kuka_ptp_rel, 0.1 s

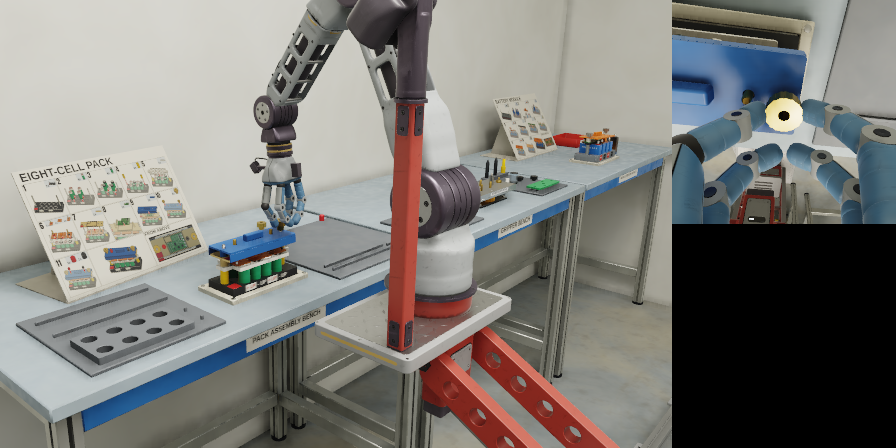R joints 3 20 121 -2 45 80, 683 -27 998, -11 -1 -99, 15 -99 0, 22, tips 18 -19 146, 18 19 147, -18 9 144, -18 -9 144. Torso joints 450. Base. Camera -374 989 1430, 64 -72 -29, -74 -67 1

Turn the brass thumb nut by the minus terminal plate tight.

PTP_REL {A1 0.21, A2 -0.01, A3 0.04, A4 1.84, A5 -0.31, A6 10.71}
GRIP(6.6)
